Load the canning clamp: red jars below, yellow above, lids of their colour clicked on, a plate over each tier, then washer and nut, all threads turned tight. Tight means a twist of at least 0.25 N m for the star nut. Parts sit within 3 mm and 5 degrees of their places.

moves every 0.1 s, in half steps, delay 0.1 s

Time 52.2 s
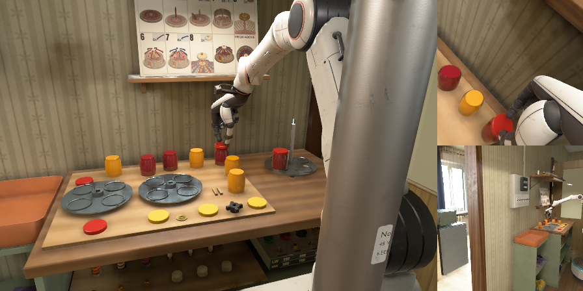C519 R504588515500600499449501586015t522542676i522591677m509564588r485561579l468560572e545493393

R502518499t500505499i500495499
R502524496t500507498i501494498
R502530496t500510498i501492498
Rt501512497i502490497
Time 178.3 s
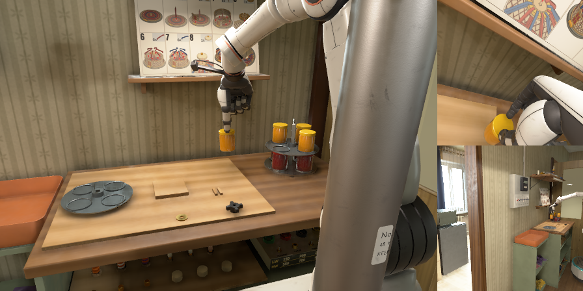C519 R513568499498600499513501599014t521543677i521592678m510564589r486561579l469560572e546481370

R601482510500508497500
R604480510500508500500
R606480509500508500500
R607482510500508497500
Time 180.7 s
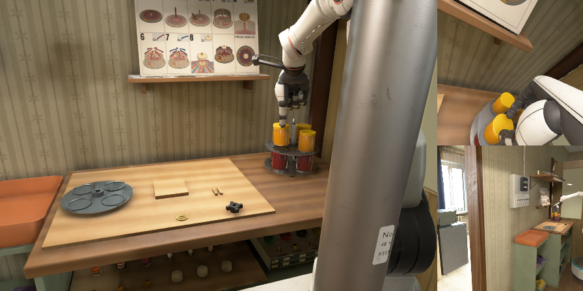C519 R556566504499600499525501597014t521543677i521592678m510564589r486561579l469560572e555480370

R503516497
R507508496
R506502495
hold
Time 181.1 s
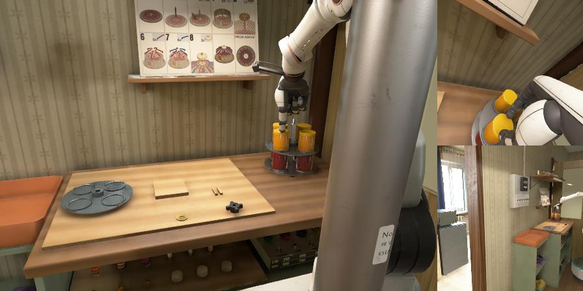C519 R557570504499600499525501597014t520543677i521592678m510564589r486561579l469560572e555481370

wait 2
R499500498t502519495i503482495m500500501r500500501l501500501
Rt502510497i502490497m500500503r500498506l501499502
Rt501499499i500499499m499498509r500497512l501498506
R500500497t501495500i500503500m499498514r500499508l501497507
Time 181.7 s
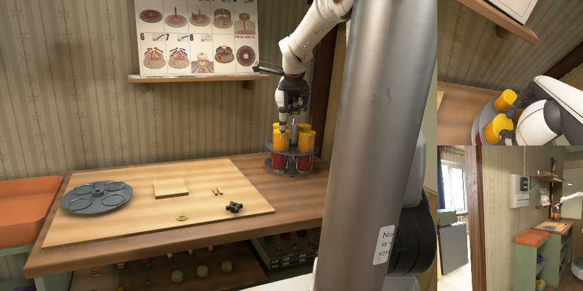C519 R557570504499600499525501597014t520543677i522592678m510564591r486559583l469559574e555481370

Rt501494500r500499504
Rm500500507r500500503l500499502
Rl500500502
Rm500500502r500500503l500500502
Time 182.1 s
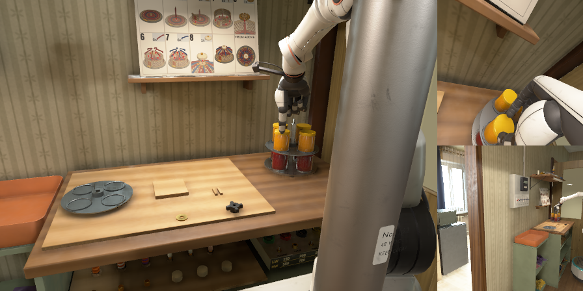C519 R557570503499600499525501597020t521537677i522595678m509561604r486558592l469556581e555481370

R502498499t500501500l500500502
Rl500500502
Rl501500502
hold
R500496497i499500499l501499501
R500492497
R499486498
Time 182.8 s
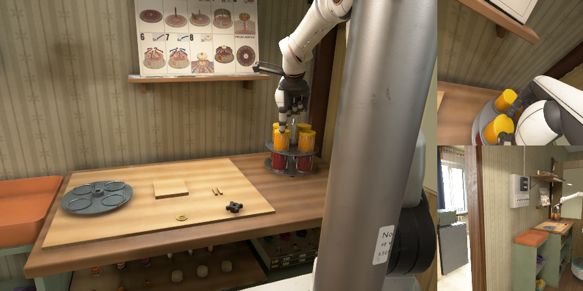C519 R557570503498600499525501597019t521538677i521595678m509561605r486558593l470556584e555481370

R497478497
R489472494i500500501
R475472487
R470478484
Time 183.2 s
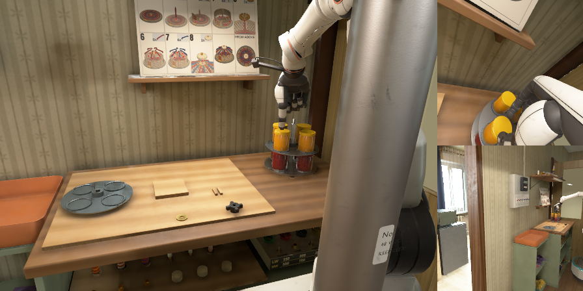C519 R555566503498600499525501597019t521538677i521595678m509561605r486558593l470555584e554480368

R474486485
R482492492
R493496495
hold
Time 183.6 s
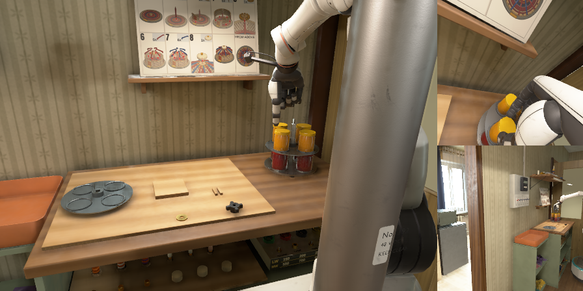C519 R550563501499600499525501597019t521538677i521595678m509561605r486558593l470555584e554479366

hold
hold
Rt500498500i500502500
Rt500487502i499515502
Rt499469503i499531502
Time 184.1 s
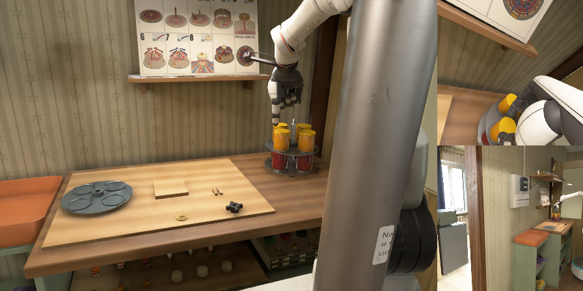C519 R550563501499600499525501597025t521534677i521600679m509561606r486558593l470555584e554479366

Rt500456499i500544498
Rt501463497
Rt501477496i501520496
hold
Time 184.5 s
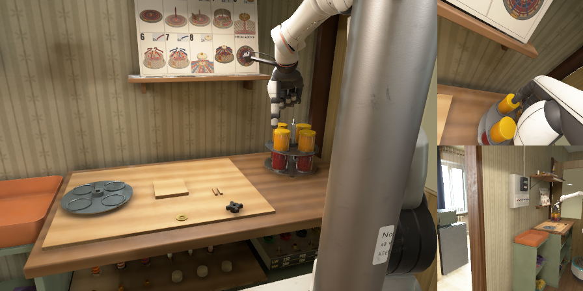C519 R550563501499600499525501597095t522487676i521645677m509561606r486558593l470555584e554479366

hold
hold
R484504490500498500500t500505501i500495501
R463508482500496500500t500511501i500490502
R435516471502494499500t500515501i500489501
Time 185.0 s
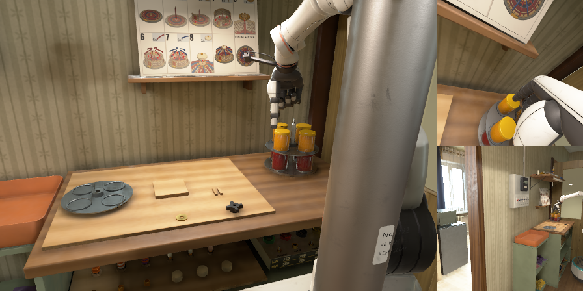C519 R548564500498600499524501597094t522488676i521644677m509561606r486558593l470555584e553479365

R416520464502490499500t500513500i500488500
R405524458500488500500t500511500i500489500
R401526456498488501500t500512500i500488500
R402526458498490501500t500513500i500487500
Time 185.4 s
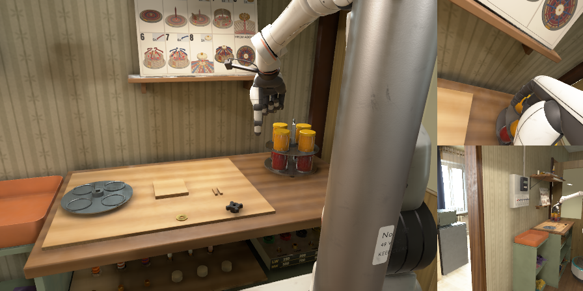C519 R532568493500600500518500598071t522504677i522630678m509561606r486558593l470555584e551478362

R402526458500490503500t500511500i500488500
R404526457500488503500t500509498i500488494
R404524457498488501500t500509493i500488486
R402526458498488501500t500510486i502488480
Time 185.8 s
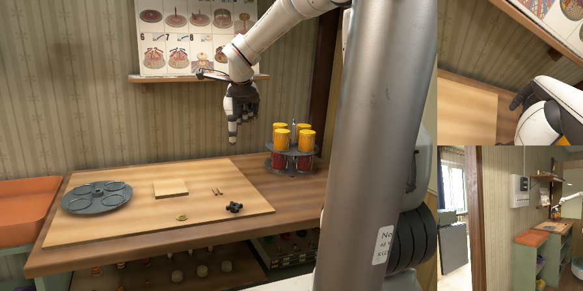C519 R508575483500600500509500600045t522520676i522610674m509561606r486558593l470555584e547478359

R402526458498488501500t500507485i502490485
R402526458498488501500t500503492i501497493
R404526459500488503500t501506491i500497498
R401528456500488503500i500497500
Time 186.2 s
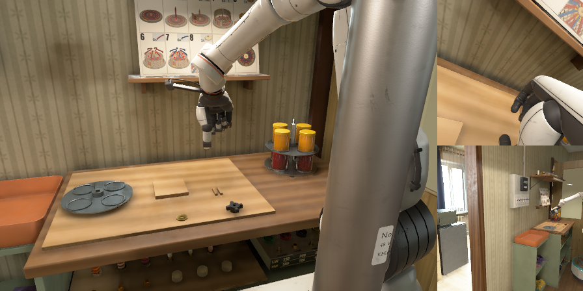C519 R486581474500600499501501600030t522529661i523599656m509561606r486558593l470555584e542479360

R401528456500490503500
R402524458500490503500t501502499
R402526458498488501500
R402526458498488501500t500502500
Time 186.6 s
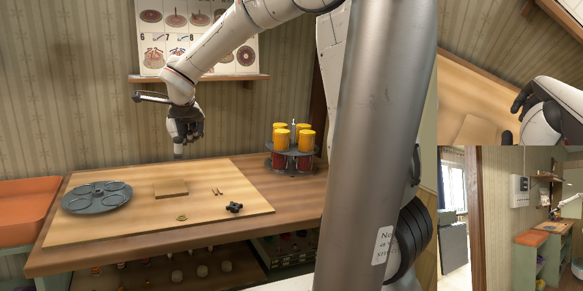C519 R467586466500600499494501600023t523534654i524596656m509561606r486558593l470555584e537480362

R404526457500488503500t500502500
R405524458500488503500
R405524458500488503500
R404524459500488503500
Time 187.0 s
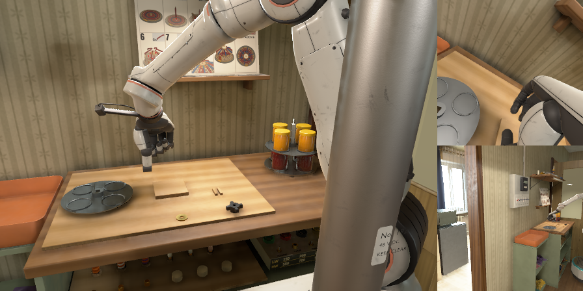C519 R443593455501600499484501599021t524537655i524596656m509561606r486558593l470555584e524485365

R404524459500488503500
R408524461501490502500
R415522463501490502500
R434516470500492503500
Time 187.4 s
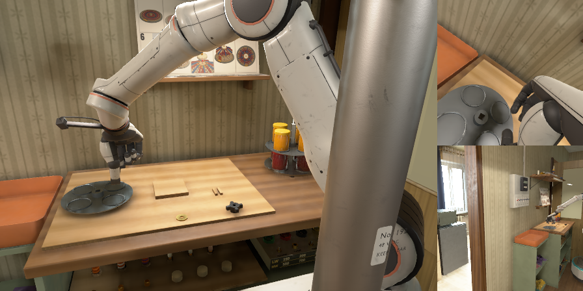C519 R422599447501600500476501597021t524537655i524596656m509561606r486558593l470555584e513491367

R459510480500494503500
R482502492
R497498497
hold
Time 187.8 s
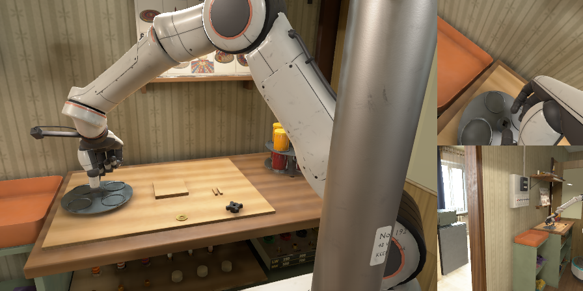C519 R413601443501600500473501596021t524537655i524596656m509561606r486558593l470555584e509493367

hold
hold
hold
hold
R506496500
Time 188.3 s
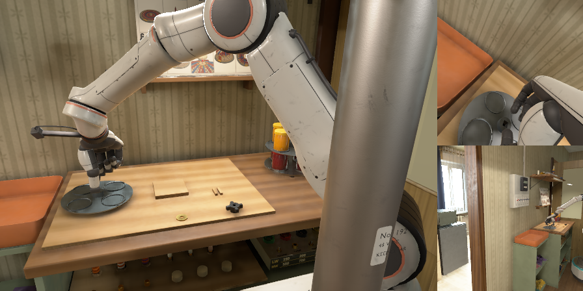C519 R414601443500600499473501596021t524537655i524596656m509561605r486558593l470555584e509493367

hold
R503498500
hold
hold
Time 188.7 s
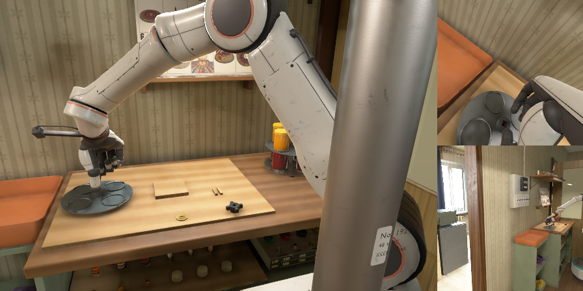C519 R414601444500600499473501596021t524537655i524596656m509561605r486558593l470555584e510493367

R502508499
R502520499
R502528499499500498500
R502526499
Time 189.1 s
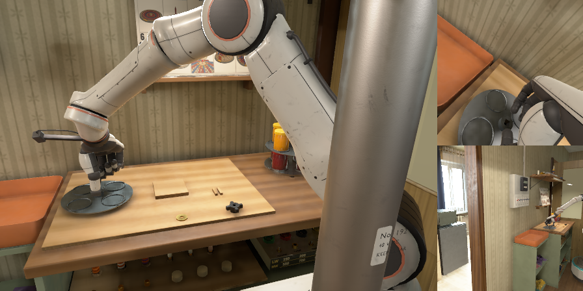C519 R414605444501600499473501596021t524537655i524596656m509561606r486558593l470555584e508494368

R502520499
R503514500
R503504500
hold
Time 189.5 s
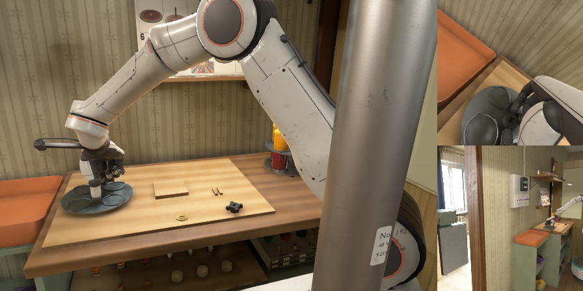C519 R414609444501600499473501596021t524537655i524596656m509561605r486558593l470555584e507495369

hold
Rt501504500i501496500
hold
Rt500504500i500496500
Rt500503500i500496501
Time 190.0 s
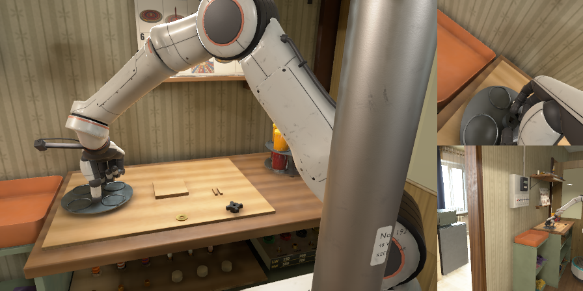C519 R414609444501600499473501596017t524540655i525593656m509561605r486558593l470555584e507495369

R502498499t500498500i500496501
Rt500502499i500497499
Rt501513494i502488494m500500496r500500497l500501497
Rt502523490i504481489m500499495r500500496l501500496
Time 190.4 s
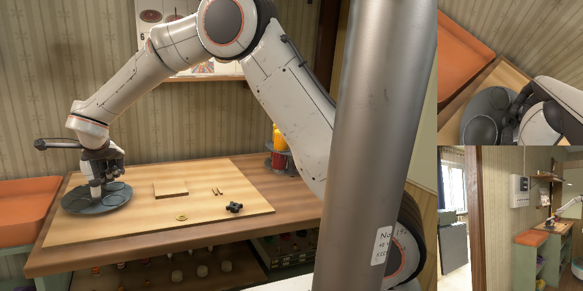C519 R414609444501600499473501596015t524540655i525590656m509561605r486557593l470555584e507495369

Rt503525489i505478488m500500495r500500496l501501496
R502494499t503526489i504477488m500500495r500500496l501501496
R502490499m500500495r500500496
R502484499m500500496r500501496l500501497
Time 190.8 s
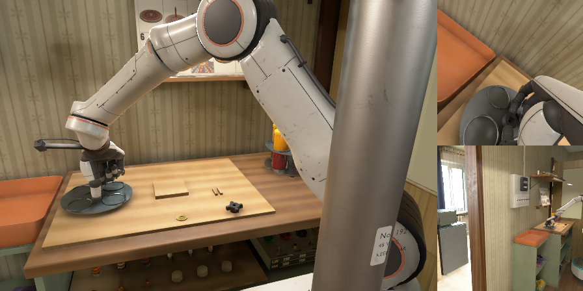C519 R414609444501600499473501596011t524543654i525589655m509561598r486557588l470557579e507495369

R508476501i505476488m500500496r499501496l500501497
R518470503m500500496r499501496l500501497
R541466507498504501500m500501496r499501496l500501497
R569464512498506501500
